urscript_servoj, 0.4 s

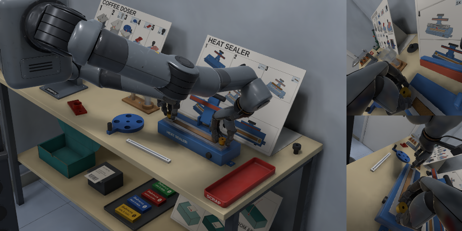R joints 58 30 -67 51 110 -68 -91, 595 -115 75, 0 -1 -100, -30 95 -1, 21, tips 17 26 124, 25 65 125, 6 64 124, -14 43 56. L joints 23 -1 -40 72 -14 -113 130, 509 99 76, 2 0 -100, 0 -100 0, 21, tips 16 -27 123, 25 -66 125, 6 -64 124, -14 -43 56. Torso joints 776. Base. Camera -170 -1378 1001, 37 79 -50, 91 -41 2
servoj([1.0070, 0.5281, -1.1681, 0.8921, 1.9245, -1.1820, -1.5841]) # right
rq_move(198) # right
set_thumb([0.017, 0.026, 0.124]) # right
set_index([0.025, 0.065, 0.125]) # right
set_middle([0.006, 0.064, 0.124]) # right
set_ring([-0.014, 0.043, 0.056]) # right
servoj([0.3975, -0.0135, -0.7036, 1.2519, -0.2442, -1.9708, 2.2603]) # left
rq_move(199) # left
set_thumb([0.016, -0.027, 0.123]) # left
set_index([0.025, -0.066, 0.125]) # left
set_middle([0.006, -0.064, 0.124]) # left
set_ring([-0.014, -0.043, 0.056]) # left
set_torso([0.776])
set_base([0.000, 0.000, 0.0000])

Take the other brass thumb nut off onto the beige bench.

servoj([0.9115, 0.8034, -1.3012, 1.3931, 1.6415, -0.6260, -0.6788]) # right
rq_move(160) # right
set_thumb([0.017, 0.020, 0.124]) # right
set_index([0.026, 0.073, 0.125]) # right
set_middle([0.006, 0.073, 0.124]) # right
set_ring([-0.014, 0.042, 0.061]) # right
servoj([0.2953, 0.2562, -0.8991, 1.5646, -0.2424, -1.6982, 1.8208]) # left
rq_move(155) # left
set_thumb([0.017, -0.020, 0.123]) # left
set_index([0.026, -0.074, 0.125]) # left
set_middle([0.006, -0.075, 0.124]) # left
set_ring([-0.014, -0.042, 0.061]) # left
set_base([0.000, 0.000, 0.0003])
